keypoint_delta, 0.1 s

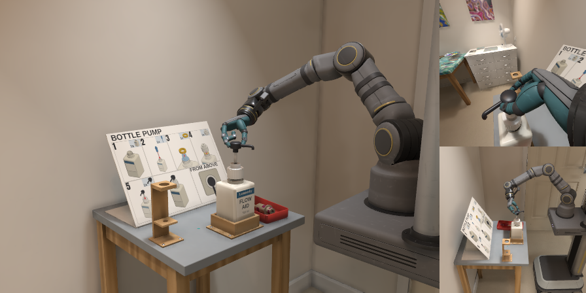R 42 212 1088, 9 65 -75, -99 0 -13, 17, tips 13 18 105, 13 57 105, 5 38 52. Base. Camera 1263, 0 20 98, 100 0 0

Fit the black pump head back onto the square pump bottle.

R500508500484501497515501501t501515497i502486496m500500500 B500500500
